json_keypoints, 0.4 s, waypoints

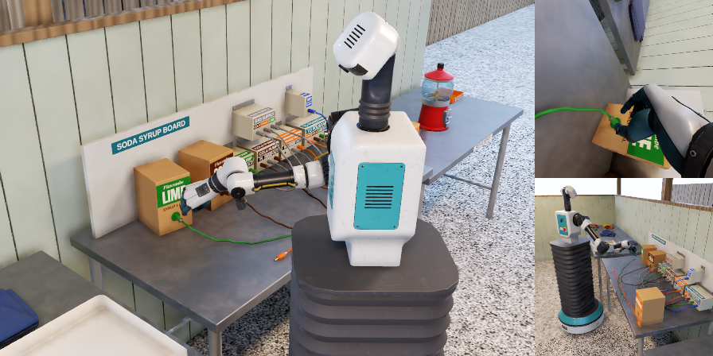R 455 -517 107, 35 -52 -78, 83 56 0, 11, tips 15 29 124, 15 66 126, 6 43 74, -10 41 65, -22 40 59. Base. Camera 215 1154 1053, 0 -90 -44, -100 0 1
{"arm": {"points": [412.8, -453.9, 199.9, 442.1, -525.4, 106.8, 467.6, -508.1, 106.7], "thumb": [15.2, 28.7, 124.1], "index": [15.3, 65.5, 125.7], "middle": [6.5, 43.5, 74.3], "ring": [-9.7, 40.7, 65.0], "little": [-21.9, 40.1, 58.6]}, "base": [0.0, 0.0, 0.000]}

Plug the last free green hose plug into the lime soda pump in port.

{"arm": {"points": [349.4, -422.9, 210.2, 359.4, -500.5, 117.9, 388.8, -490.4, 117.8], "thumb": [14.8, 27.6, 124.6], "index": [15.4, 65.8, 125.0], "middle": [6.4, 43.5, 74.4], "ring": [-9.7, 40.0, 65.7], "little": [-20.9, 39.1, 59.6]}, "base": [0.1, -0.1, 0.000]}
